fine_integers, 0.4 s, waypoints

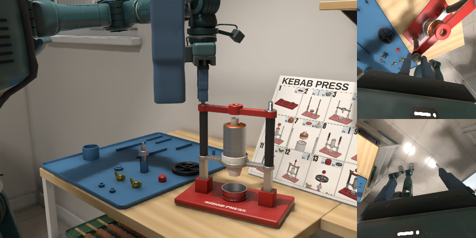R 378 -325 383, 0 0 -100, 0 -100 0, 110. L 457 258 258, -1 0 -100, 1 -100 0, 25. Base. Camera 376 -652 425, 3 97 -24, 100 -3 -2
37759,-32512,38287,31415,-21,7,11000,45738,25792,25758,31382,90,-95,2483,0,0,0

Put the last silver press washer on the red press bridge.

37756,-32513,38289,31414,-21,8,11000,45737,25780,24751,31387,87,-88,1534,-2,-2,-1
